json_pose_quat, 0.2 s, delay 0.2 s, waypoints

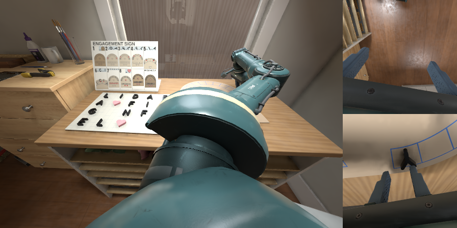R -149 -824 857, -36 -17 -92, 45 -89 -1, 37. L 378 175 1135, 0 0 -100, 0 100 0, 110. Base. Head -72 40. Camera 56 -81 1195, 24 -73 -65, -95 -31 0
{"right": {"position": [-0.149, -0.824, 0.857], "rotation": [0.043, 0.953, 0.226, -0.197], "gripper": 0.037}, "left": {"position": [0.378, 0.175, 1.135], "rotation": [0.000, 0.001, -1.000, 0.000], "gripper": 0.110}, "base": [0.000, 0.000, 0.000], "head": [-1.253, 0.701]}

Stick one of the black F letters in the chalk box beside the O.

{"right": {"position": [-0.148, -0.824, 0.867], "rotation": [0.036, 0.954, 0.227, -0.195]}, "left": {"position": [0.378, 0.175, 1.136]}, "base": [0.000, 0.000, 0.001], "head": [-1.247, 0.700]}
